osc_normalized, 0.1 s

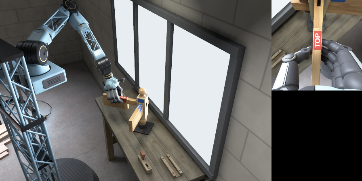R 494 -203 210, 12 -34 -93, -92 -39 3, 18, tips 0 -22 175, 30 19 178, 0 19 178, -30 19 177. Camera -469 -1340 1221, 60 60 -54, 70 -72 -2

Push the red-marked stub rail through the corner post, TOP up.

[0.041, -0.081, 0.001, 0.000, 0.000, 0.000, 0.96, 0.000, 0.000, 0.000, 0.000, 0.000, 0.000, 0.000, 0.000, 0.000, 0.000, 0.000, 0.000]
